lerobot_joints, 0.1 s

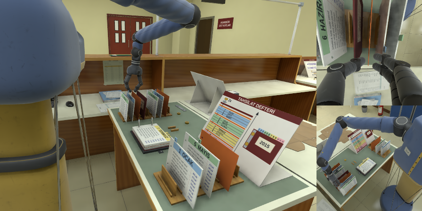R joints 78 54 -96 96 -71 -2 25, 732 -373 970, -4 13 -99, -26 96 13, 19, tips 0 -21 177, 15 20 178, -15 20 178. Torso joints 923. Base. Camera -664 -378 1333, 94 -12 -33, -12 -99 3
{"j1.pos": 77.9, "j2.pos": 54.1, "j3.pos": -96.5, "j4.pos": 95.8, "j5.pos": -71.4, "j6.pos": -2.0, "j7.pos": 25.2, "grip.pos": 12, "thumb_x.pos": 0.0, "thumb_y.pos": -21.2, "thumb_z.pos": 176.6, "index_x.pos": 15.2, "index_y.pos": 20.1, "index_z.pos": 178.0, "middle_x.pos": -15.2, "middle_y.pos": 20.2, "middle_z.pos": 178.1, "t1.pos": 922.5, "forward.pos": 0.0, "left.pos": 0.0, "turn_left.pos": 0.0}

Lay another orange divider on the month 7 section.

{"j1.pos": 77.3, "j2.pos": 54.5, "j3.pos": -96.5, "j4.pos": 96.1, "j5.pos": -70.5, "j6.pos": -2.5, "j7.pos": 24.4, "grip.pos": 6, "thumb_x.pos": 0.0, "thumb_y.pos": -15.9, "thumb_z.pos": 176.6, "index_x.pos": 15.2, "index_y.pos": 15.7, "index_z.pos": 178.0, "middle_x.pos": -15.2, "middle_y.pos": 15.8, "middle_z.pos": 178.1, "t1.pos": 922.5, "forward.pos": 0.0, "left.pos": 0.0, "turn_left.pos": 0.0}
